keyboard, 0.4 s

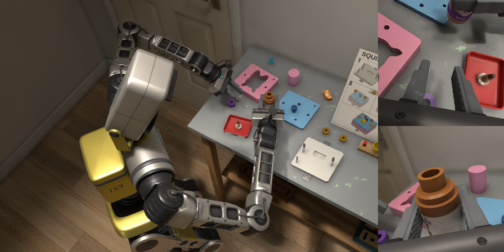R 101 1302 965, 16 10 98, 99 0 -16, 43. L -11 1324 1010, 65 72 -25, -37 0 -93, 30. Base. Camera 1409, -13 82 55, 99 15 0

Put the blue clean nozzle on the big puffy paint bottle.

R> x11 L> d43 f6 w85 q16 l1 z3
